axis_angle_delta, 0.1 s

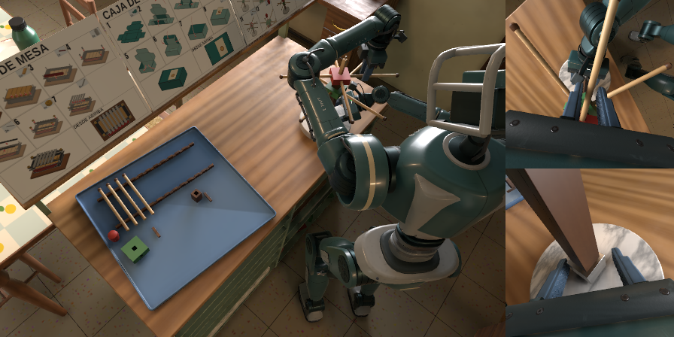R 497 119 860, 3 85 -52, 100 -4 0, 67. L 491 35 1073, 0 0 -100, -100 4 0, 22. Base. Camera -382 544 1916, 53 -10 -84, -11 -99 4

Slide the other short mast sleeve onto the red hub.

right position: -0.2 -0.4 -2.6; rotation: -1.00 0.02 0.06 3.3
left position: 0.3 0.1 -0.2; rotation: -0.20 0.98 0.04 0.2
base: 0.0 0.0 0.0
